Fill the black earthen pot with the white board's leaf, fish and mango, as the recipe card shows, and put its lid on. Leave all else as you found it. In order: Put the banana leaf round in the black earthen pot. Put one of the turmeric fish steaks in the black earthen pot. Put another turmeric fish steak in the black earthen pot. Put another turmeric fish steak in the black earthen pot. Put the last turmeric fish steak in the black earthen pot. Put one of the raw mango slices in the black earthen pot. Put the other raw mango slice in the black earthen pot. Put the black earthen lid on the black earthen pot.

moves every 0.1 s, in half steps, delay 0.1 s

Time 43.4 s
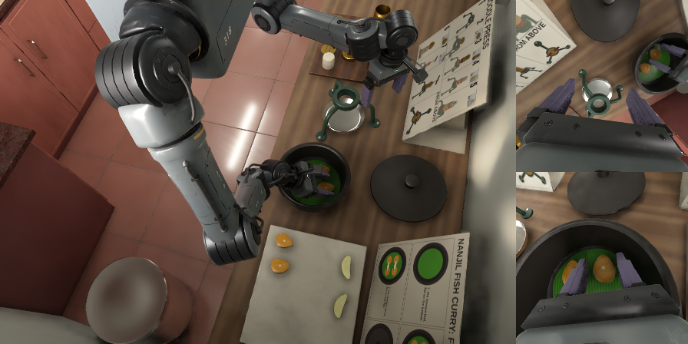C564 R524770365570571509513501401052e468674298 L560723410497599489411492454094e489686460

R480424480500506504500
R461444463502516510500
R447472451504524514500
R441496443504528518500
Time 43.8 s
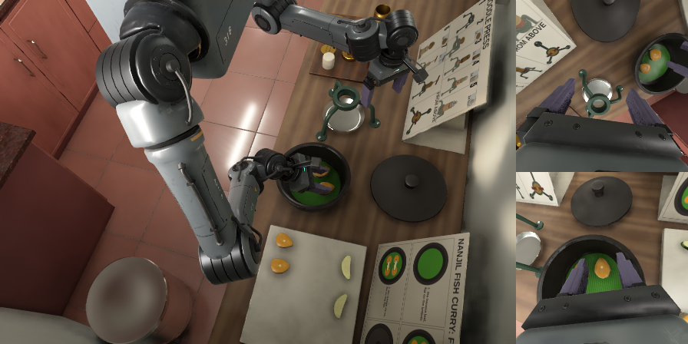C564 R520754361568573506507502400053e467668288 L560723410497599489411492454094e489686460

R439504441504530520500
R437504443504530520500
R437504443502530518500
R437506443502532520500
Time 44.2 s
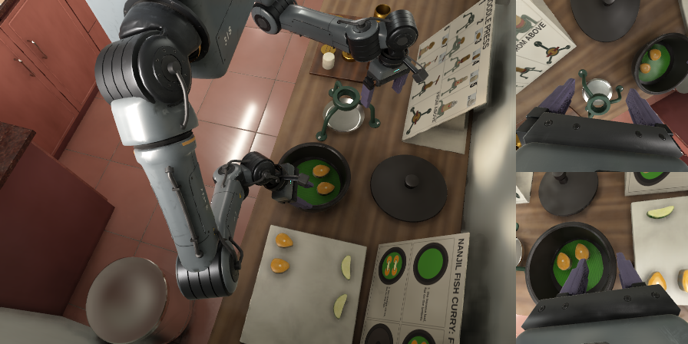C564 R506754348556582495485504401053e459664281 L560723409497599489411492454094e489686460

R437506443504532520500
R437504443504530518500
R439510441504528520500
R445518445504526518500
